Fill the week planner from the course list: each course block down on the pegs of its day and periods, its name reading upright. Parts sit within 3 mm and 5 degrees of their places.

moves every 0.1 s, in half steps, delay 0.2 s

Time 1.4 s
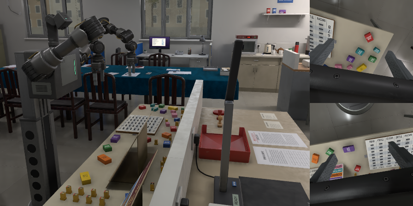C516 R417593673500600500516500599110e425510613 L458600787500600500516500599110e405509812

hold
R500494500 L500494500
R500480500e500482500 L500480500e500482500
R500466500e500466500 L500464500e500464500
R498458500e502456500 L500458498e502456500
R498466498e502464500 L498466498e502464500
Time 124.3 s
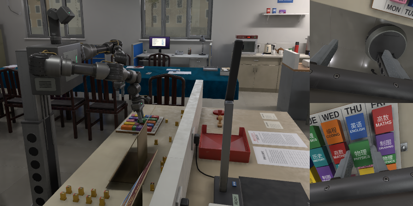C516 R481659686522597496480500402037e445569637 L438640758501600499479500402095e425549813

R502506500500502502500
R504514500
R504522500
R502526500
R500526500
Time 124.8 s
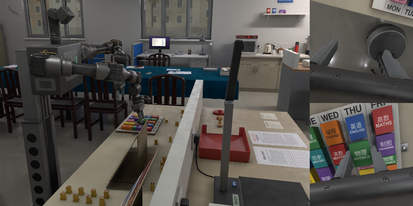C516 R482660686521598496479500402037e445570637 L438640758501600499479500402095e425549813

R500522500500500498500
R498518500
R498516500
R500510500
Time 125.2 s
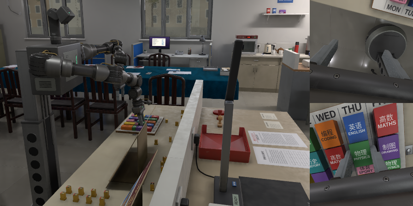C516 R482665686521598496479500402037e444573639 L438640758501600499479500402095e425549813

R500506500500500500510
R500504500500500500509
hold
hold
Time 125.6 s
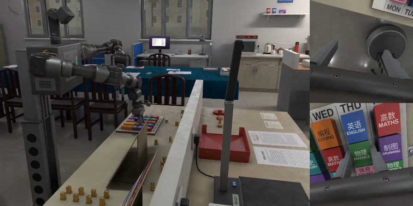C516 R482667686522597495479500402039e443575639 L438640758501600499479500402095e425549813

R500498500
R500490500
R500480500
R500464498
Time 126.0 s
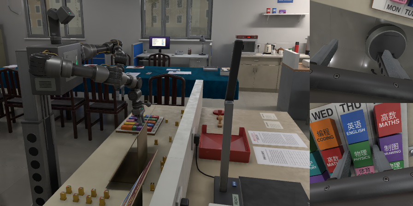C516 R482668686522597495479500402046e443575639 L438640758501600499479500402095e425549813

R498450494
R484448473500500502500
R470452444502500504540e529460426
R452464411502500506540e531452392
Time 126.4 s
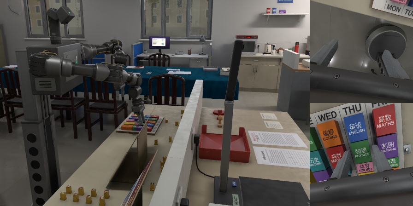C516 R482662685522597495479500402046e445571637 L438640758501600499479500402095e425549813

R439472386501500508540e528440382
R428482373501500510540e518452371
R424486369501500510529e508448374 Le500500500
R424488371501500510500e500458378
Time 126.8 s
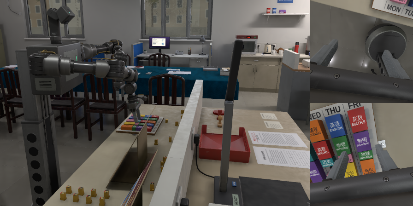C516 R474654671520598496479501402066e450562619 L438640758501600499479500402095e425549813

R424488369501500510500e490468377
R426484371501500510500
R426482369501500510500
R428480371501500510500
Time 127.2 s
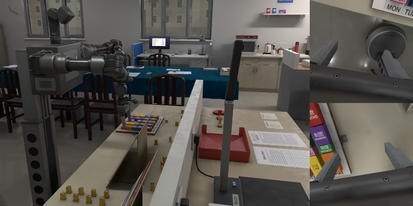C516 R459651646514599498479501402095e450554594 L438640758501600499479500402095e425549813

R426478371499500510500
R426478373499500510500e438474370
R426476371501500510500
R426476371501500510500
